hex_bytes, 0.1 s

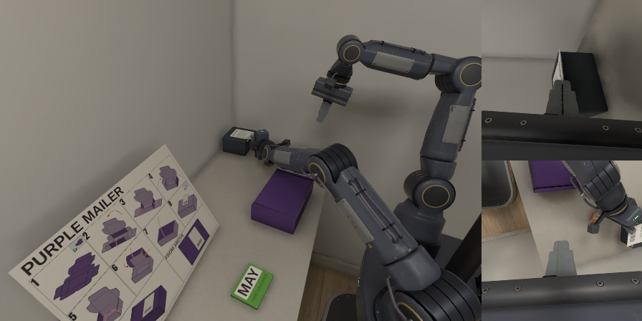R 267 368 829, -18 98 9, -87 -21 44, 0. L 56 546 1017, -29 21 93, 6 98 -20, 0. Base. Camera 628, 0 54 84, 100 0 0

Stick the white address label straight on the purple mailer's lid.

800800800800800800FFF7E67997F282F7FF80CFFF800800800
